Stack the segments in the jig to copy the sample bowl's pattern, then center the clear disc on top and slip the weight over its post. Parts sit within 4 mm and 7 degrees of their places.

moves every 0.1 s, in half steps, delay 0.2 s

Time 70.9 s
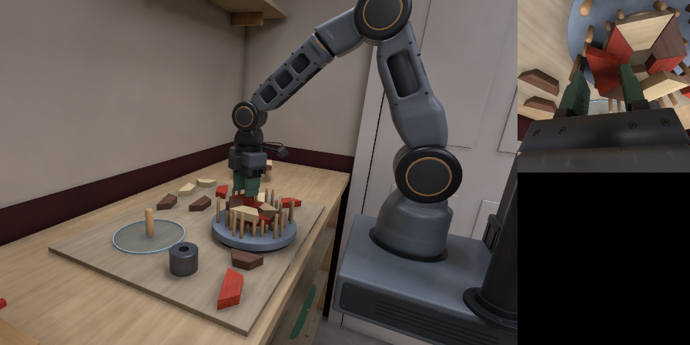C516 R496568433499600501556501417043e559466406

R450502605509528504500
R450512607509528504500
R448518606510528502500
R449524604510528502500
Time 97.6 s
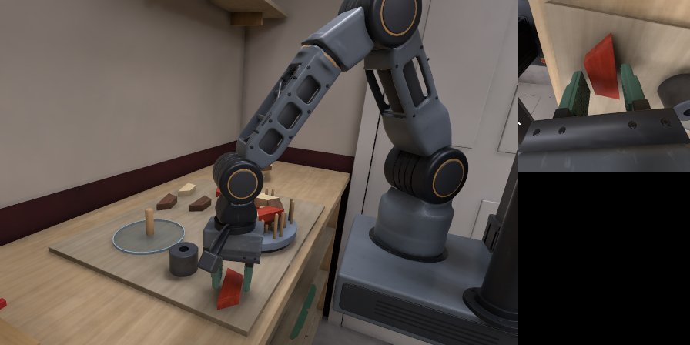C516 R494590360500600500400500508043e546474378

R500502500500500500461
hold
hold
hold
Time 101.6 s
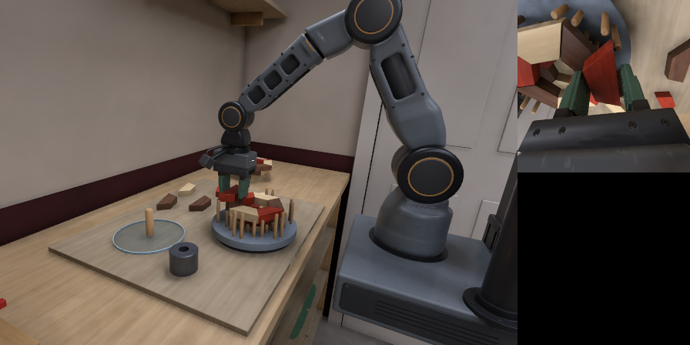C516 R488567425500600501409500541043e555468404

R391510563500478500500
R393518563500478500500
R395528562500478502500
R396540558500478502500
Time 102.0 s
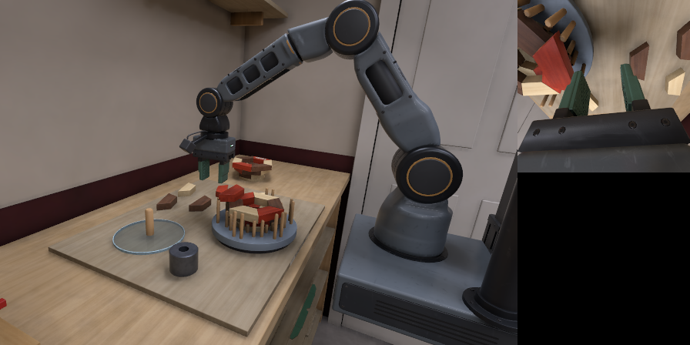C516 R470565436501600500404500528043e539480411

R407548550500482502500
R416554545500484502500
R433558537502488500500
R452560525502494500500
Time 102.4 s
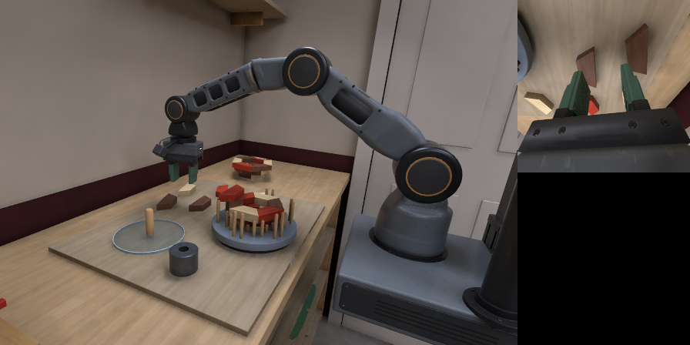C516 R448574448500600500401500513043e523504419

R474542514
R490518506
hold
hold
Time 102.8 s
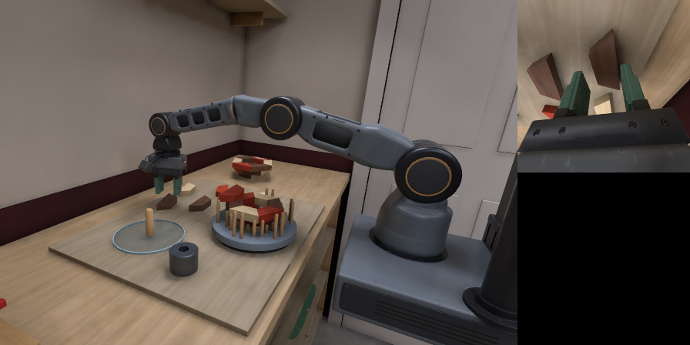C516 R440585452501600500400501509043e518521421

R500504500
R500516500
R500528500
R500530502
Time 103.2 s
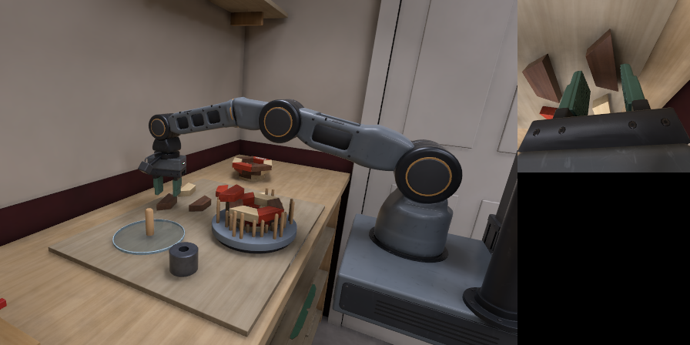C516 R440585452500600500400500509043e518521421

R500524502
R500516500
R500510500
R500504500
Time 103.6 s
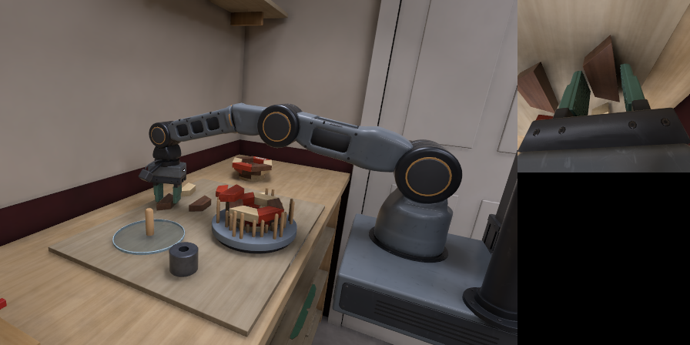C516 R440591452500600500400500509043e517524422

hold
R500500500500500500460
R500502500500500500460
R500502500500500500460
R500500500500500500460
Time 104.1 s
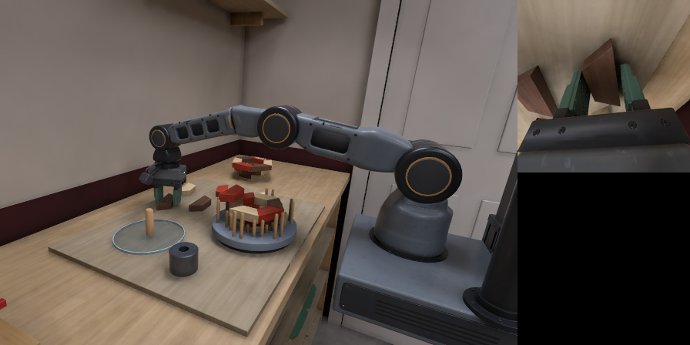C516 R440592452500600500400500509043e517524422

hold
hold
hold
hold
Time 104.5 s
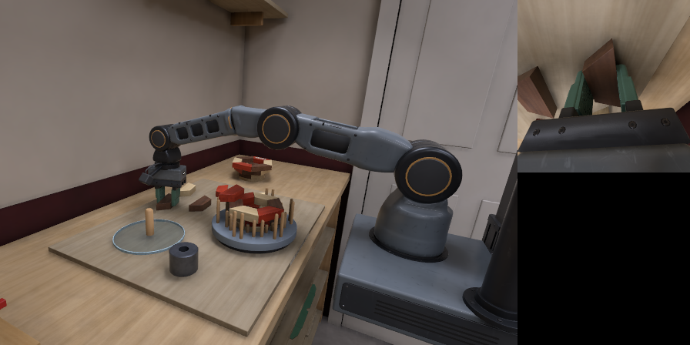C516 R440592452500600500400500509033e517525422

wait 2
R510474494500498500500
R520448487500496500500
R541430469500490500500
R559426455500482500500
R573428442500474500500
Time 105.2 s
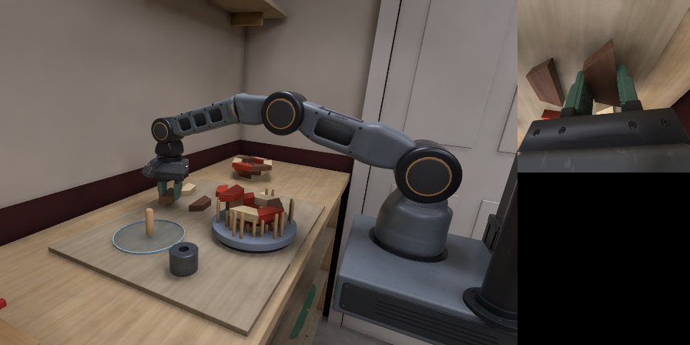C516 R444583449500600500400500505033e521509419

R579438433498470500500
R582448428499468498500
R585454425500466498500
R586462423500464498500
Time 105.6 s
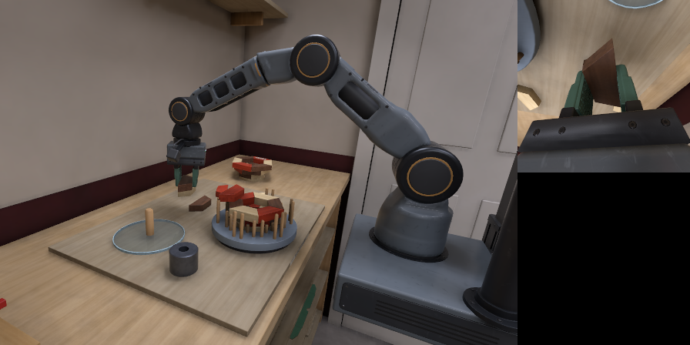C516 R461569436499600500401499484033e535483411

R586468423499462498500
R586476421499462498500
R584484422500462500500
R568500437500468500500
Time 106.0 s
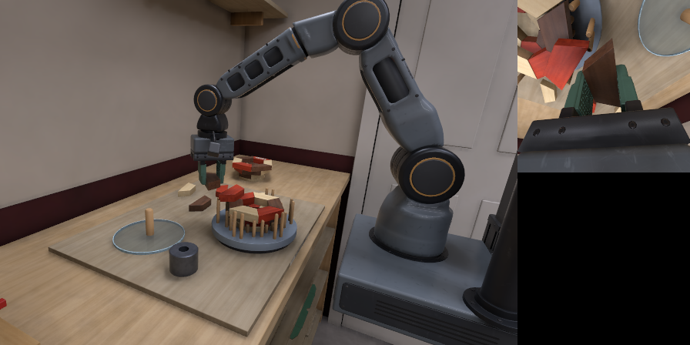C516 R480562419500600500410500457033e553469401

R546516456499478498500
R522516477499488498500
hold
hold
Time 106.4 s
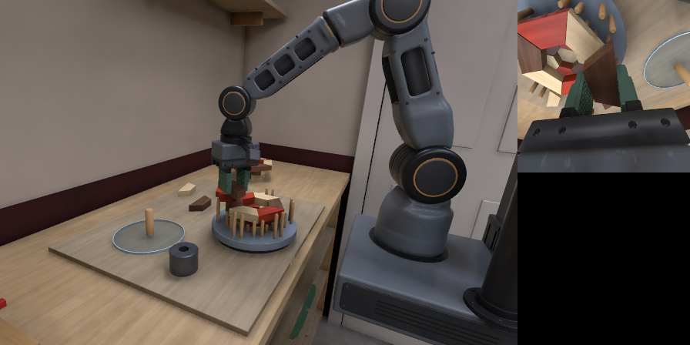C516 R491563409500600500419500442033e561465397

hold
R498510500
R498520500
R500522500
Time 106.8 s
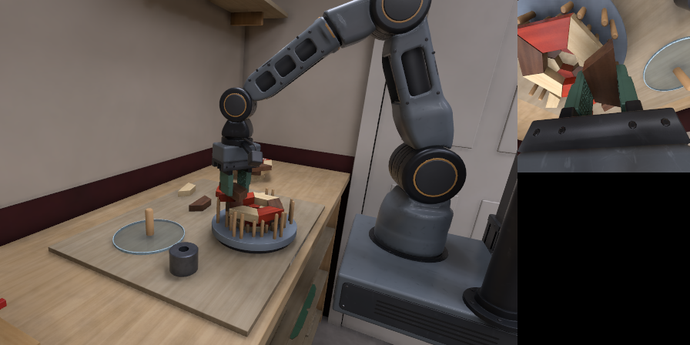C516 R491564409500600500419500442033e560465397

R500520500
R500518502
R501516504
R501516504
